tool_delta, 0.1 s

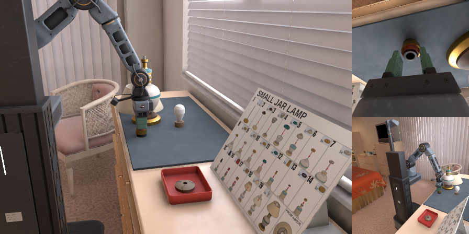R -136 439 1175, 0 100 0, -23 0 97, 40. Base. Camera 498, 0 33 94, 100 0 0

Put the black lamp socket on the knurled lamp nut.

R500500500501500500479 B500500500
